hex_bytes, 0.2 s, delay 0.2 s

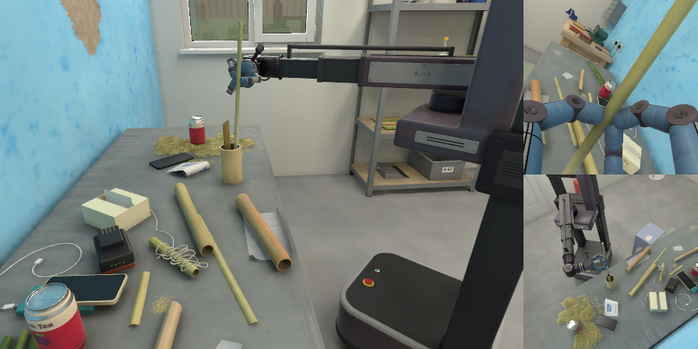R -74 164 999, -17 3 -99, -98 -7 17, 7, tips 0 -15 131, 6 7 131, -6 7 131. Camera 1295, 0 42 91, 100 0 0

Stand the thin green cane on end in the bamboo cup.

7277F08067FD8277FFFFF800800800800800800800800800
